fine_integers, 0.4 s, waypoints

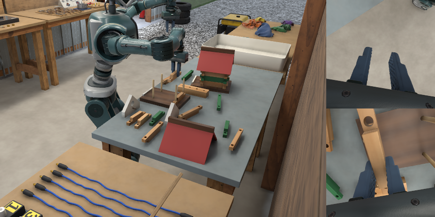R 361 -159 177, 0 -1 -100, -87 49 -1, 17. L 364 370 282, 0 2 -100, -95 -30 0, 28. Base. Camera 200 -1610 736, 6 88 -47, 100 -5 4
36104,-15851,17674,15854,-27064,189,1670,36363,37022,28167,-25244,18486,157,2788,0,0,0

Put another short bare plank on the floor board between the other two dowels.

28847,-8398,18566,15694,-27060,139,0,36356,37030,28159,-25247,18488,147,2788,-14,-2,-2
